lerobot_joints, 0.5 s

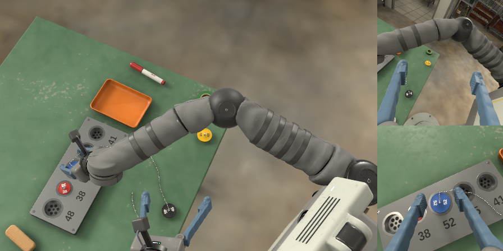R joints 103 -8 -120 67 -122 68 66, 687 118 86, 59 1 -81, 1 -100 0, 56. L joints 65 41 -4 143 -111 109 11, 327 102 417, 36 -83 -44, -82 -50 27, 124. Camera 149 378 1475, 24 -37 -90, -76 -65 7
{"right_j1.pos": 103.3, "right_j2.pos": -8.4, "right_j3.pos": -119.6, "right_j4.pos": 67.5, "right_j5.pos": -122.2, "right_j6.pos": 68.3, "right_j7.pos": 66.4, "right_grip.pos": 45, "left_j1.pos": 65.5, "left_j2.pos": 40.8, "left_j3.pos": -3.5, "left_j4.pos": 143.0, "left_j5.pos": -110.6, "left_j6.pos": 108.7, "left_j7.pos": 11.2, "left_grip.pos": 100}

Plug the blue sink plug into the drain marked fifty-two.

{"right_j1.pos": 114.6, "right_j2.pos": 0.3, "right_j3.pos": -116.3, "right_j4.pos": 84.7, "right_j5.pos": -120.4, "right_j6.pos": 73.0, "right_j7.pos": 67.2, "right_grip.pos": 45, "left_j1.pos": 65.5, "left_j2.pos": 40.8, "left_j3.pos": -3.6, "left_j4.pos": 143.0, "left_j5.pos": -110.6, "left_j6.pos": 108.7, "left_j7.pos": 11.2, "left_grip.pos": 100}
